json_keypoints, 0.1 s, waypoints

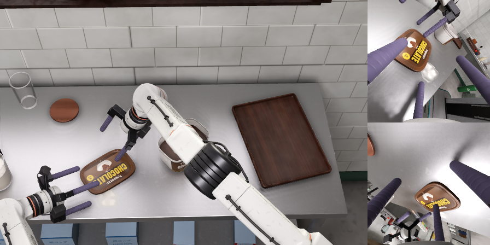R 838 -243 40, 30 36 -88, -20 -88 -43, 116. L 778 -59 63, -17 -92 -34, -61 -17 77, 116. Camera 82 265 1463, 38 -41 -83, -73 -69 1
{"right": {"points": [801.1, -285.5, 145.9, 851.3, -182.7, 68.9, 824.1, -302.8, 11.0]}, "left": {"points": [799.2, 51.5, 103.8, 736.7, -70.8, 115.5, 819.9, -47.8, 10.4]}}

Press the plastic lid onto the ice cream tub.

{"right": {"points": [801.5, -279.5, 143.1, 852.1, -176.7, 66.3, 824.7, -296.6, 8.2]}, "left": {"points": [797.6, 46.7, 100.5, 736.0, -76.1, 111.8, 819.3, -52.3, 7.0]}}
